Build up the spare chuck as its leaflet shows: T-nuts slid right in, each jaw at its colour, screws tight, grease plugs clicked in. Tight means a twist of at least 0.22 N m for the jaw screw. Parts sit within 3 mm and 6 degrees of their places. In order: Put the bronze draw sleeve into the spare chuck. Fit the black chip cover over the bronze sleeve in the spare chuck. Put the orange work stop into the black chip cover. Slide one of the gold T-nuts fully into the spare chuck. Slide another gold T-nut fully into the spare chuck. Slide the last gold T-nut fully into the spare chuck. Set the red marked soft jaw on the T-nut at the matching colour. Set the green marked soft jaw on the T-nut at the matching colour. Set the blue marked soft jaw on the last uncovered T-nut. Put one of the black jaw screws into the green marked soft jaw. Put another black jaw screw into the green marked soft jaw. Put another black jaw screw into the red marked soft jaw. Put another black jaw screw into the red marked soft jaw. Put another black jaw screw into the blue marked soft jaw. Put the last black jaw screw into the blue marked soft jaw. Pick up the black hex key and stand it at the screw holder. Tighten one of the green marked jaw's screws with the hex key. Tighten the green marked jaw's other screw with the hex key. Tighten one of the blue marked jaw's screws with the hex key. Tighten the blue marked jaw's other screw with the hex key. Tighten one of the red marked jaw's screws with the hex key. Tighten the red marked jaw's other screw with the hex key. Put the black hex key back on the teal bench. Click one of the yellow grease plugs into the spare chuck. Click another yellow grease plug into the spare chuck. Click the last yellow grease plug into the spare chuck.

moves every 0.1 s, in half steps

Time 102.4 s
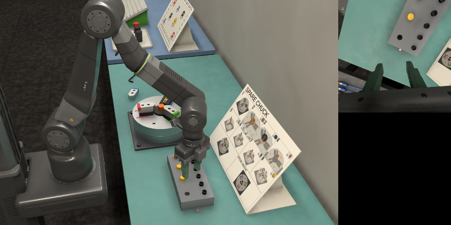C535 R519715465500600500573500568044e457591490

B497464500
B498472500
B499481501
B499490501
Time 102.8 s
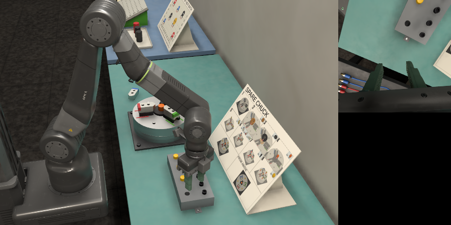C535 R521715455500600500573500568044e459591477

hold
hold
hold
hold
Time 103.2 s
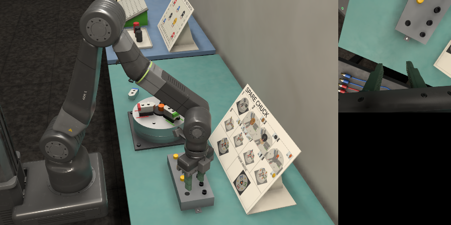C535 R521715455500600500573500568044e459591476

R492500516500502500504
R486500537500506500500
R476502568500510500500
R467504594500514500500
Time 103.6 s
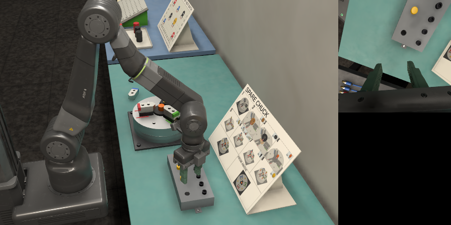C535 R517716465500600500577500564048e457590480

R459504611500516500500
R457504618500518500500
R456506620500518500500
R458506621503518499500
